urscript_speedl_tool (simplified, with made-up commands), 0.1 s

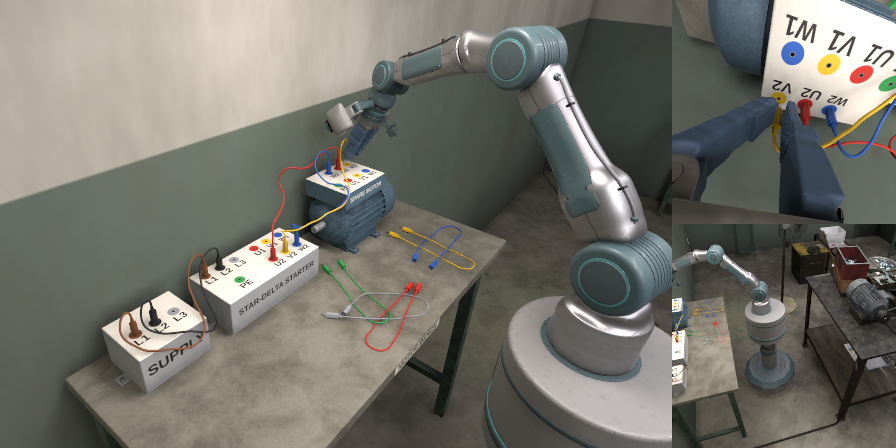R 59 491 1208, -36 91 22, -62 -6 -78, 11. Base. Camera 731, 2 52 86, 100 -4 0

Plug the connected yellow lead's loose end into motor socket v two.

speedl(in_tool([0.010, -0.004, 0.015, 0.00, 0.00, 0.00]), a=5)
rq_move(255)
set_base([0.000, 0.000, 0.00])
